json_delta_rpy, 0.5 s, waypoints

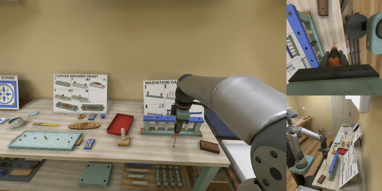R 427 1 170, 0 0 -100, -99 14 0, 32. Camera 23 154 583, 86 3 -52, 4 -100 0

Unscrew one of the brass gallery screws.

{"arm": {"position": {"x": 26.4, "y": -36.2, "z": 104.9}, "rotation": {"roll": 0.1, "pitch": 0.0, "yaw": -31.5}, "grip": 0.20}}
